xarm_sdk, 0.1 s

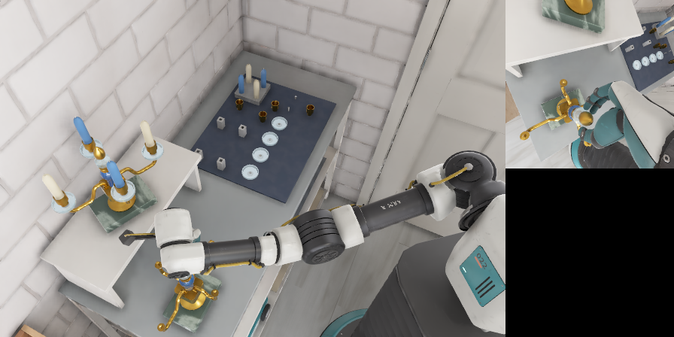R 635 -266 254, 5 41 -91, -12 -90 -41, 31, tips 14 23 124, 24 69 125, 6 70 125, -9 42 57, -22 41 52. Base. Camera 565 196 1272, -14 -56 -82, -97 25 -1
arm.set_servo_cartesian([635.4, -266.1, 254.1, -155.8, 0.2, -7.2])
arm.set_gripper_position(273)
arm.move_thumb(14.2, 23.4, 124.5)
arm.move_index(24.2, 68.9, 124.6)
arm.move_middle(6.5, 69.5, 125.3)
arm.move_ring(-9.5, 41.9, 57.3)
arm.move_little(-22.1, 41.1, 51.8)
base.move(0.0, 0.0, 0.0)

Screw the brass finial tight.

arm.set_servo_cartesian([636.3, -266.3, 254.1, -155.9, -0.2, 19.8])
arm.set_gripper_position(278)
arm.move_thumb(15.2, 23.4, 124.5)
arm.move_index(24.2, 69.9, 125.6)
arm.move_middle(6.5, 69.7, 125.2)
arm.move_ring(-9.5, 40.9, 60.3)
arm.move_little(-21.1, 39.1, 56.8)
base.move(0.0, -0.1, 0.0)
